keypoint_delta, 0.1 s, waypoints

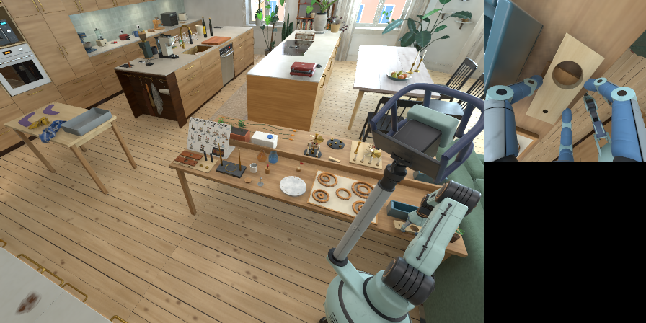R 949 1206 703, 0 100 0, -34 0 -94, 69, tips 0 -47 147, 33 22 146, -33 22 146. Base. Camera 1236, -3 66 75, 100 5 0

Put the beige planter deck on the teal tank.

R500499500495500486505500514t500513498i495492498m504492499
